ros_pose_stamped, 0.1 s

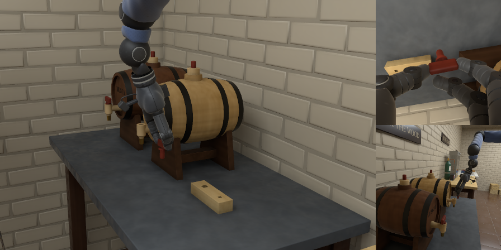R 618 138 162, 30 18 -94, -17 98 13, 21, tips 0 -24 174, 15 38 180, -15 2 169. Camera 512 -1018 521, 14 96 -26, 99 -14 1
pose: {position: {x: 0.6178, y: 0.1377, z: 0.1618}, orientation: {x: -0.074, y: 0.981, z: 0.078, w: 0.159}}
gripper: {position: 0.0208}
thumb: {thumb_x: 0.0000, thumb_y: -0.0236, thumb_z: 0.1741}
index: {index_x: 0.0152, index_y: 0.0377, index_z: 0.1796}
middle: {middle_x: -0.0152, middle_y: 0.0017, middle_z: 0.1690}

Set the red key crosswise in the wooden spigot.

pose: {position: {x: 0.5877, y: 0.1851, z: 0.1870}, orientation: {x: -0.072, y: 0.981, z: 0.087, w: 0.158}}
gripper: {position: 0.0062}
thumb: {thumb_x: 0.0000, thumb_y: 0.0040, thumb_z: 0.1621}
index: {index_x: 0.0152, index_y: -0.0063, index_z: 0.1626}
middle: {middle_x: -0.0152, middle_y: 0.0012, middle_z: 0.1686}
